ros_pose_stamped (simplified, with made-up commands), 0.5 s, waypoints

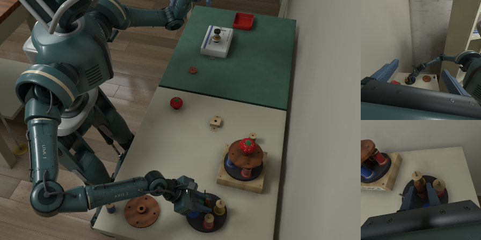R 586 -296 901, 74 20 -64, 26 -97 0, 29. L 404 157 1335, 10 -99 -7, -97 -8 -23, 110. Base. Camera 649 -834 1947, -18 63 -76, 96 27 0
right_pose: {position: {x: 0.5856, y: -0.2956, z: 0.9014}, orientation: {x: -0.898, y: -0.117, z: -0.420, w: 0.055}}
right_gripper: {position: 0.0286}
left_pose: {position: {x: 0.4035, y: 0.1573, z: 1.3351}, orientation: {x: 0.482, y: -0.550, z: 0.555, w: 0.397}}
left_gripper: {position: 0.1100}
base: {forward: 0.0000, left: 0.0000, turn_left: 0.000}

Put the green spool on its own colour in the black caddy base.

right_pose: {position: {x: 0.5526, y: -0.2866, z: 0.9409}, orientation: {x: -0.898, y: -0.117, z: -0.421, w: 0.056}}
right_gripper: {position: 0.0496}
left_pose: {position: {x: 0.4036, y: 0.1573, z: 1.3350}, orientation: {x: 0.482, y: -0.550, z: 0.554, w: 0.398}}
base: {forward: -0.0005, left: 0.0000, turn_left: 0.000}
